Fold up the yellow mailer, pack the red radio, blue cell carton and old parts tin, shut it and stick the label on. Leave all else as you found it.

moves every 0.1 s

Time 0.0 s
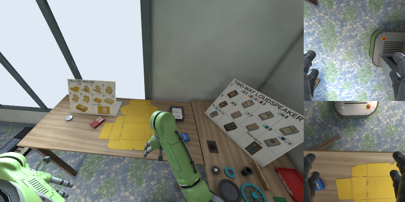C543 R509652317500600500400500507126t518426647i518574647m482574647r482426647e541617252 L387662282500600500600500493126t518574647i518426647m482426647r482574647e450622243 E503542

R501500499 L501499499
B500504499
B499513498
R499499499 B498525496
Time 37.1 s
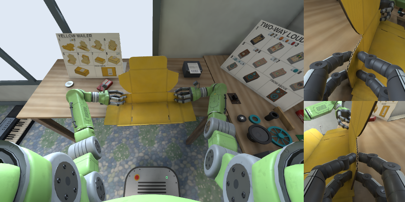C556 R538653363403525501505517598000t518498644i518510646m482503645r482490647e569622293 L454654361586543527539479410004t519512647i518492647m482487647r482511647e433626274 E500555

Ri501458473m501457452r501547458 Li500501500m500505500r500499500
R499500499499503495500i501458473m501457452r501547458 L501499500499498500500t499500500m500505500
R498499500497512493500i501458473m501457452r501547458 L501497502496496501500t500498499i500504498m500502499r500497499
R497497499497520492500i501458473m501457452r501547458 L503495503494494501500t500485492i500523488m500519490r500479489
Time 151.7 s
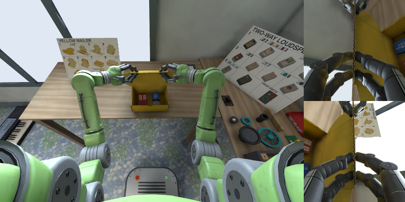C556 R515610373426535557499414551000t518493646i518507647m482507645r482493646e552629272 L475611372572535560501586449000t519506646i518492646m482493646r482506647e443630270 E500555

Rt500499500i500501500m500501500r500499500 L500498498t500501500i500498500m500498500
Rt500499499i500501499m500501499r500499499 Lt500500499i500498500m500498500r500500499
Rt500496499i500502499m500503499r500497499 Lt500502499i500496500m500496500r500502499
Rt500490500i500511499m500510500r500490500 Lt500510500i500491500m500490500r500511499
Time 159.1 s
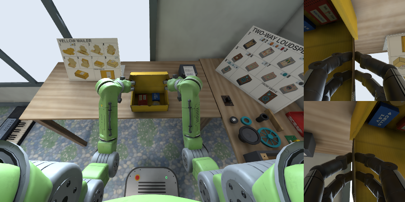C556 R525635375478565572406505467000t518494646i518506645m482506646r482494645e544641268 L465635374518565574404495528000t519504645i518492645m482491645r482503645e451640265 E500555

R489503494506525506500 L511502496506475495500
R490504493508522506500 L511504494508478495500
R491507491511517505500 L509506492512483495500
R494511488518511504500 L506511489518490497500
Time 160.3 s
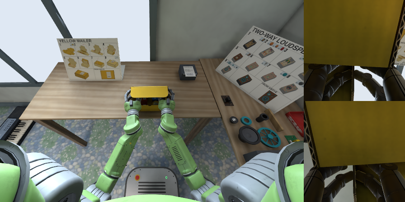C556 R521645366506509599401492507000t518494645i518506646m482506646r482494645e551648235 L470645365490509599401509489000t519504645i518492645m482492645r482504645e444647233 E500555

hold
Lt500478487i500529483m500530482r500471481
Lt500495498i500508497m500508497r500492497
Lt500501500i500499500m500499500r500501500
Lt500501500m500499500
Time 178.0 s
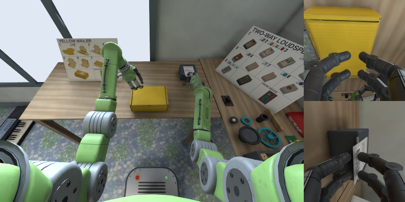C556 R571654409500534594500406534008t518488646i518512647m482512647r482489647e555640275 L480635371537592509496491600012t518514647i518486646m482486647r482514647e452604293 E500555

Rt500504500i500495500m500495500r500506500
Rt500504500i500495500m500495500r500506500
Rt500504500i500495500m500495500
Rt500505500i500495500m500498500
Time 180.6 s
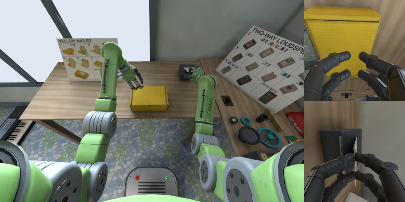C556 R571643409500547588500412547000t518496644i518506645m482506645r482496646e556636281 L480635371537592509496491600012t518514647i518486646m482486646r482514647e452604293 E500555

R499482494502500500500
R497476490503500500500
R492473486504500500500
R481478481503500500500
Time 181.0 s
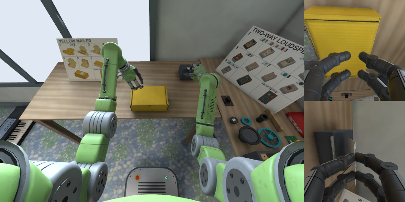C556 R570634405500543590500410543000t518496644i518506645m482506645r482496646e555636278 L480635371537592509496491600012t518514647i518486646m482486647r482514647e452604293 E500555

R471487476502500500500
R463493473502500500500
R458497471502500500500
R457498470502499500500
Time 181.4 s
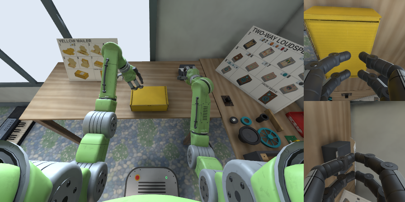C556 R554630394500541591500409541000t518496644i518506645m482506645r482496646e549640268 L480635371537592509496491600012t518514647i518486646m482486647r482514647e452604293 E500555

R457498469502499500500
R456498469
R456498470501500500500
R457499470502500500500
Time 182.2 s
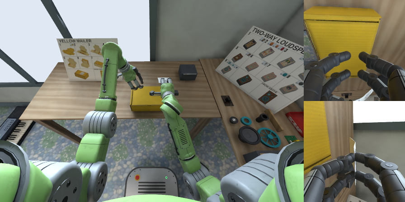C556 R516629368500536593499407536000t518496644i518506645m482506645r482496646e544644248 L480635372537592509496491600012t518514647i518486646m482486647r482514647e452604293 E500555

R459498472501500501500
R466498477501499500500 L500499499
R475499483501499500500
R487500490
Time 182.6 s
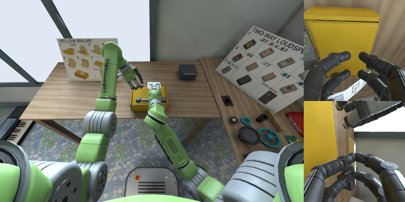C556 R501628358499534594500406534000t518496644i518506645m482506645r482496646e544644246 L480635372537592509496491600012t518514647i518486646m482486647r482514647e452604293 E500555

R496500496
hold
hold
hold
R500507499501500500500
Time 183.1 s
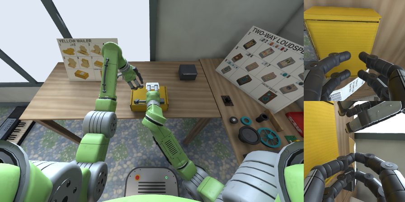C556 R500628357499534594500406534000t518496644i518506645m482506645r482496646e544644246 L480635372537592509496491600012t518514647i518486646m482486647r482514647e452604293 E500555

R499515499502500500500
R499520498502500500500
R499522497 L502500499
R500521496498500500500 L509503502500500499500
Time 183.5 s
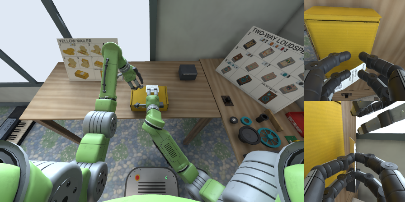C556 R500635357499532595500405532000t518496644i518506645m482506645r482496646e546645243 L480635372537592509496491600012t518514647i518486646m482486647r482514647e452604293 E500555

R500517496494500500500 L519506505501500498500
R500514496490500500500 L529511508502500498500
R501512496487500500500 L535514510502499497500
R501510497484500500500 L536516508
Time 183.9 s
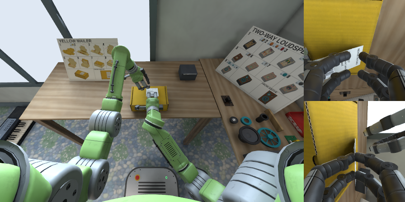C556 R500644355499545589500411545000t518496644i518506645m482506645r482496646e546645244 L492640375540591511496490599012t518514647i518486646m482486647r482514647e456606296 E500555

R500508498483500499500 L532518504502500498500
R499505498486500499500 L523517501
R499503498489500500500 L513514500
R500501498494500500500t501527481i500458465r500542465 L505510499
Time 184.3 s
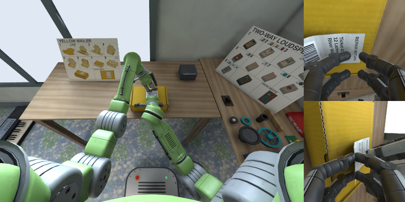C556 R499647354500561579499421561000t518496644i518506645m482506645r482497646e541643250 L502647377542590512496489599012t518514647i518486646m482486647r482514647e460610296 E500555

L501507499
L500505499
hold
hold
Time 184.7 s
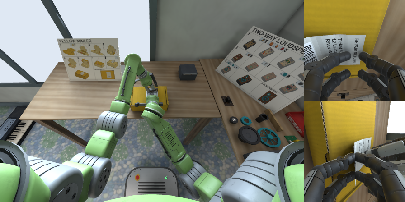C556 R500647355500564577499423564000t518496644i518506645m482506645r482496646e541642251 L503649377542590512495489599012t518514647i518486646m482486647r482514647e460610296 E500555

Rt500515491i500475485m500476486r500524485 Li500499502
Rt499500500i500499500m500499500r500501500
Rt500499500i500501500m500501500r500499500
Rt500499500i500501500m500501500r500499500
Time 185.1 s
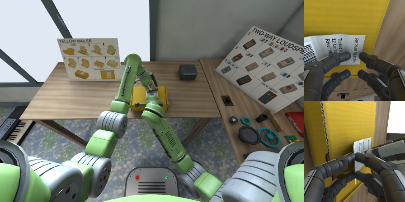C555 R500647355500564577499423564000t518495645i518507646m482507646r482495646e541642251 L503648377542590512495489599012t518514647i518486646m482486647r482514647e460610296 E500555

Rt500498499i500502499m500501499r500499499
Rt500498500i500502500m500502500r500498500
Rt500490501i500509500m500509500r500488500 Li500499502
Rt501484501i500511500m500512500r500483500
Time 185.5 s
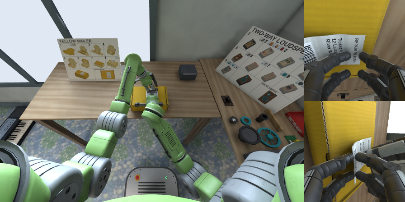C555 R500647355500564577499423564003t518491645i518510646m482510646r482492646e541642251 L503648377542590512495489599012t518514647i518486646m482486647r482514647e460610297 E500555

Rt501483501i500510501m500510501r500482500
Rt501487501r500487499 Li500498502
Rt500492501r500490500
Rt500503499i500494498m500494498r500503499 Li500499501
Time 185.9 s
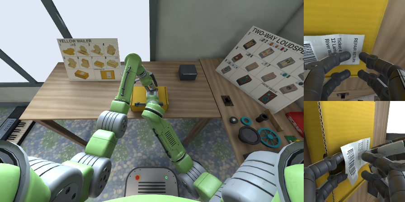C556 R500647355499564577499423564029t519475646i518520647m482520647r482480645e540642251 L503648377542590512495489599013t518514647i518486647m482486647r482514647e460610296 E500555

Rt500517495i500480492m500480492r500518494
Rt500528488i500466482m500466482r500533484
Rt500528486i500465478m500465478r500537478
Rt500512494i500484491m500483490r500521488
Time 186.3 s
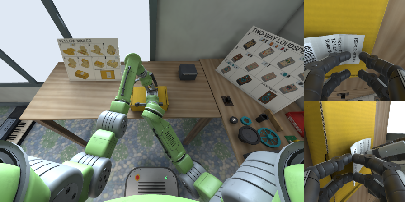C556 R500647355499564577499423564000t519491641i518503640m482504640r482492642e541642251 L503648377542590512495489599012t518514647i518486647m482486647r482514647e460610296 E500555

Rt500503500i500493498m500492497r500512495
Rt500497502i500500501m500499501r500504499
Rt500494503i500504502m500503502r500500501 Li500498501
Rt500493502i500507503m500506502r500497501
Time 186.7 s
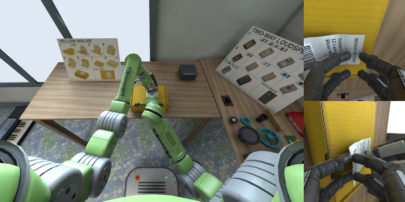C556 R500647355499564577499423564000t519489643i518504641m482505642r482492643e541642251 L503648377542590512495489599012t518514647i518487646m482486647r482514647e460610297 E500555

Rt500493502i500509503m500507502r500496501
Rt500494502i500508503m500508503r500495501
Rt500495502i500507503m500507503r500494502
R500499498t500496501i500505502m500506502r500495501
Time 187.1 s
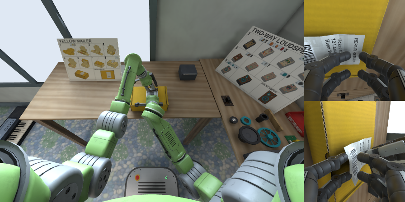C556 R500647355500564577499423564015t519482645i518513645m482513645r482486645e541642251 L503648377542590512495489599012t518514647i518486646m482486647r482514647e460610297 E500555

R500500496i500504501r500496501
R500500494t500498500m500503500
R500499491i500502500r500497500 Li500498502
R500499488m500502500
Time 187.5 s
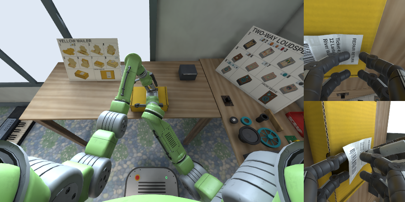C556 R500647353500564577499423564021t518480646i518517646m482517646r482483646e541642249 L503648377542590512495489599013t518514647i518485646m482486647r482514647e460610296 E500555

R501499488t500500501i500499500m500499500r500499500
R501498487i500503501m500503501r500497501
R501498486
R501498488 Li500500501
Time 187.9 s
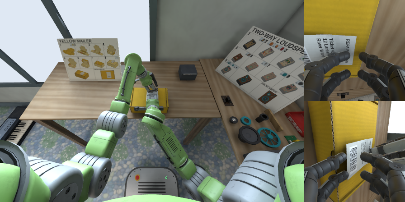C555 R500647348499564577499423564023t518480647i518519646m482519646r482481647e543643247 L503648377542590512495489599013t518514647i518485647m482486647r482514647e460610297 E500555

R500499492r500499500
R500500496 L499505499
hold
hold
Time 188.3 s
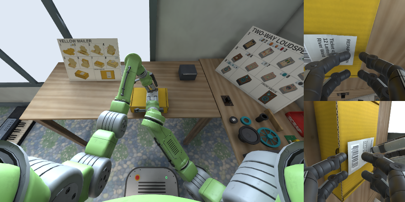C555 R500647346499564577499423564024t518480647i518520647m482520646r482480647e544643246 L503648377542590512495489599013t518514647i518486647m482486647r482514647e460610297 E500555

hold
hold
R500500500
hold
Li500500501
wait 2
R509496498 L500501494500501501500
R520491497 L500498488500502503500
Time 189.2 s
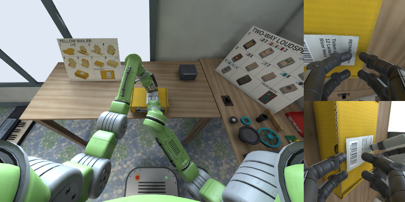C556 R503645345499564577499423564024t518480647i518520647m482520646r482480647e545643245 L503648375541590512496489599011t518514647i518488647m482486647r482514647e460610296 E500555

R530487497498500500500 L499495482500503508500
R537484499497500500500 L497494478500502514500i500498500
R541484505495501500500 L495496478500501520500i500500499
R541486513493501500500 L492500479500500523500
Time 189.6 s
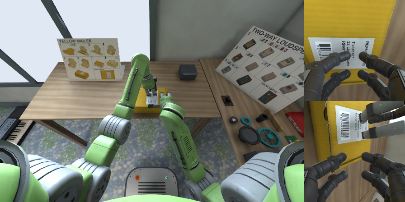C556 R517640346499568574500426568024t518480647i518520647m482520647r482480647e547641243 L501647368523597512501488599013t518514647i518486647m482486647r482514647e464610291 E500555

R540488518491501500500 L492503484500499520500
R539488520490502499500 L493506489500499515500
R539487520491502499500 L495510495499500509500
R540487520491502500500e502486539 L498512498
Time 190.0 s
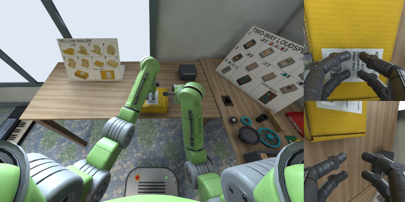C556 R535635354500577564501436577024t518480647i518520647m482520647r482480647e545636256 L497650363501599512503488599012t518514647i518486647m482486647r482514647e467610288 E500555

R539487519490502500500e506485542 L500508498
R538487518491501499500 L500503498
R531490515493501499500 L500497499500500500500i500498501
R523493511494501500500 L502491499i500497501
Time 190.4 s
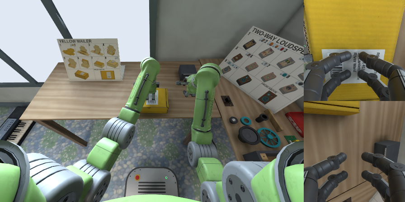C556 R551631361501585553502447585024t518480647i518520647m482520647r482480647e548630272 L497651363500599511503489599011t518514647i518487646m482487646r482514647e468610288 E500555

R512495505497501500500 L510492499i500498501m500499501
R503497500 L516498498
L511505498i500501500
L504509499i500501500
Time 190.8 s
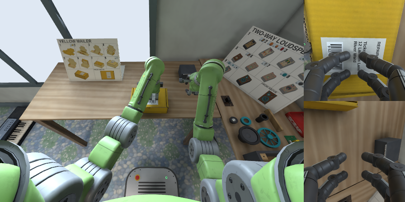C556 R554630363501587550503450586024t518480647i518520647m482520647r482480647e549627274 L502651363500599512503488599013t518514647i518486647m482486647r482514647e470609288 E500555

L500507499
L499504499
L499498500
L499492497i500498501
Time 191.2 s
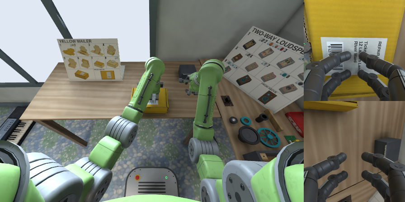C556 R554630363502586550503450586024t518480647i518520647m482520647r482480647e549627274 L502651363500599511503489599012t518514647i518487647m482487647r482514647e470609288 E500555

L499493481i500499500
L499499466
L498506474
L499510490
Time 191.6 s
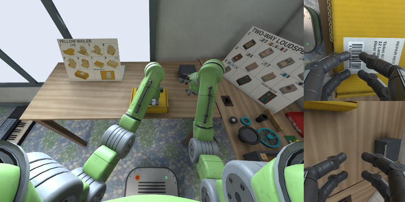C555 R554630363502586550503450586024t518480647i518520647m482520647r482480647e549627275 L502651353500599512503488599012t518514647i518486647m482486647r482514647e468612281 E500555

L499508499
L499503501m500499500
L499498501
L498492500
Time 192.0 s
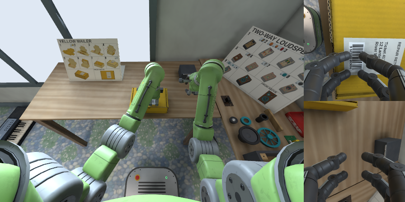C556 R554630363501587550503450586024t518480647i518520647m482520647r482480647e549627274 L502651353500599511503489599013t518514647i518486646m482486646r482514647e468612280 E500555

L490492499
L483498498
L487506498
L494509500
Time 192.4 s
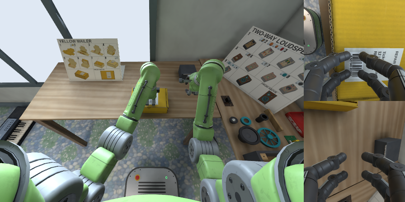C556 R554630363502586550503450586024t518480647i518520647m482520647r482480647e549627274 L497651353501599512503488599013t518514647i518486646m482486646r482514647e466612280 E500555

L499507500
L500503499
L500497499
L500492504i500499501m500499501
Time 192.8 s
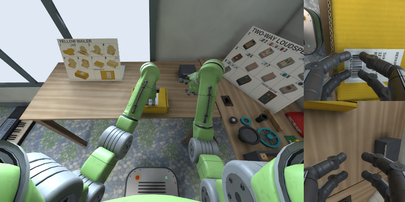C556 R554630363502586550503450586024t518480647i518520647m482520647r482480647e549627274 L497651354500599511503489599012t518514647i518486646m482486646r482514647e465613280 E500555

L501491530e507484526
Re500501500 L501495557e510469546
L500501551e508474541
L499508523e502494517
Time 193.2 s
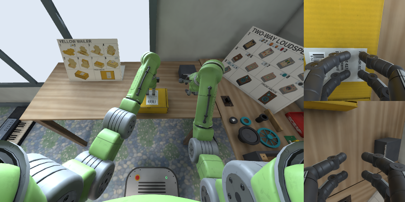C556 R554630363502587550503450586024t518480647i518520647m482520647r482480647e549628274 L497651372500599510503490599013t518514647i518486647m482486647r482514647e469603294 E500555

L499508503e500505502
Le499505498
L499500497
L499493499i500497501
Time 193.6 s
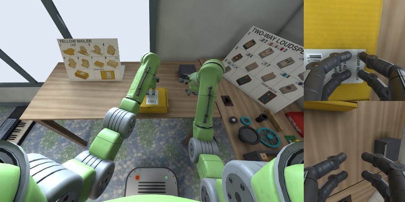C556 R554630363502586550503450586024t518480647i518520647m482520647r482480647e549628275 L498651372500599511503489599011t518514647i518488646m482487646r482514647e469603295 E500555

L506491500
L515495499i500499500
L515503498
L507508499
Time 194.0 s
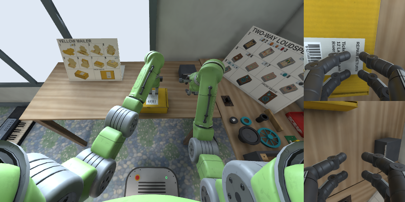C556 R554630363502586550503450586024t518480647i518520647m482520647r482480647e549628274 L502650372500599512503488599013t518514647i518486647m482486647r482514647e471602295 E500555

L501509499
hold
L499500499
L499493499
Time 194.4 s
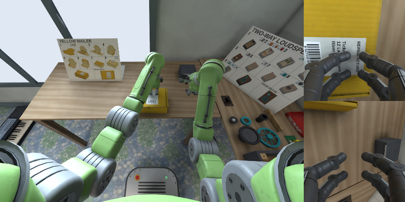C556 R554630363502586550503450586024t518480647i518520647m482520647r482480647e549628275 L503650372500599511503489599012t518514647i518486646m482486646r482514647e472602296 E500555

L497487498
L493483496
L486481494501500500500
L479477493
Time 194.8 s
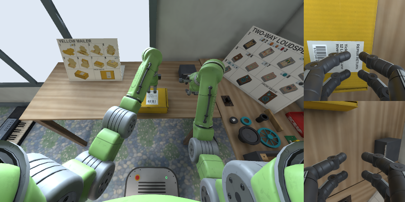C556 R554630363501586550503450586024t518480647i518520647m482520647r482480647e549628274 L498643371500599513503487599013t518514647i518486646m482486647r482514647e470600294 E500555

L469480494503500500500
L459484497505500500500
L452488498506500500500
L450489499506500500500
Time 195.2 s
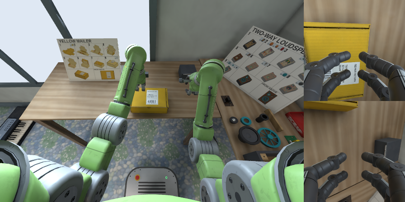C556 R554630363501586550503450586024t518480647i518520647m482520647r482480647e549628274 L480636370501598521503479598013t518514647i518486646m482486647r482514647e462602288 E500555

L449490499507500500500
L449490498507500501500
L450491498507500501500
L451491499507500501500
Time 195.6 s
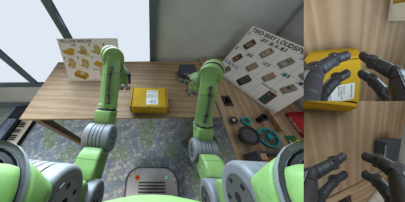C556 R554630363501586550503450586024t518480647i518520647m482520647r482480647e549628275 L458632371501595532503468595013t518514647i518486646m482486647r482514647e453606282 E500555

L457492499506500500500
L467493498504500500500
L480496498503499501500
L492498499
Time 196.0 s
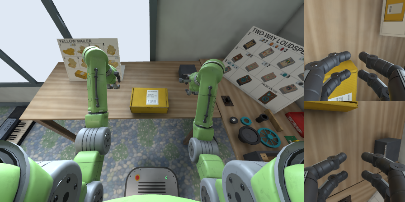C556 R554630363502586550503450586024t518480647i518520647m482520647r482480647e550628275 L446630371501593537503463593013t518514647i518486646m482486647r482514647e448609280 E500555

hold
L500499499500500500500
hold
L500499499
Rt500494500i500506500m500506500r500494500 Lt500506500i500494500m500494500r500506500
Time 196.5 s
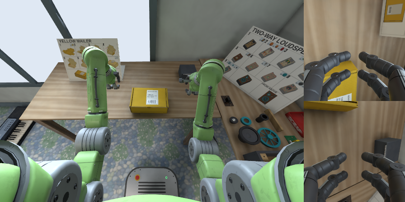C556 R554630363502586550503450586024t518480647i518520647m482520647r482480647e549628275 L445630371501593537503463593013t518514647i518486646m482486647r482514647e447609280 E500555

Rt500489500i500511500m500511500r500489500 Lt500511500i500488500m500488500r500512500
Rt500484500i500516500m500516500r500484500 Lt500516500i500484500m500483500r500517500
Rt500487500i500514500m500513500r500486500 Lt500517500i500482500m500481500r500519500
Rm500509500r500491500 Lt500513500i500486500m500486500r500514500
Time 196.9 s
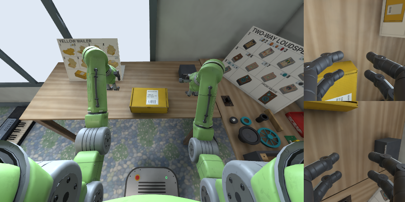C556 R554630363502586550503450586053t518465647i518534647m482534647r482466647e549628275 L446630371501593537503463593043t518530647i518471647m482471647r482529647e447609280 E500555

Li500491500r500509500
Lm500496500
hold
hold
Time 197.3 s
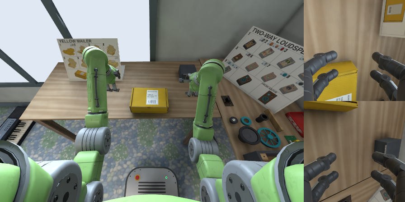C556 R554630363502586550503450586060t518462647i518538647m482538647r482462647e549628275 L446630371501593537503463593058t518537647i518463647m482463647r482538647e447609280 E500555

hold
hold
hold
hold
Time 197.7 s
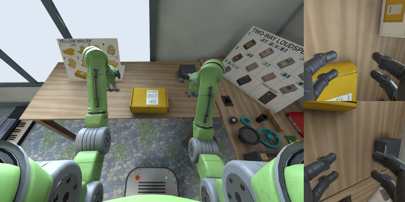C556 R554630363502586550503450586060t518462647i518538647m482538647r482462647e549628275 L446630371501593537503463593059t518537647i518463647m482462647r482538647e447609280 E500555

hold
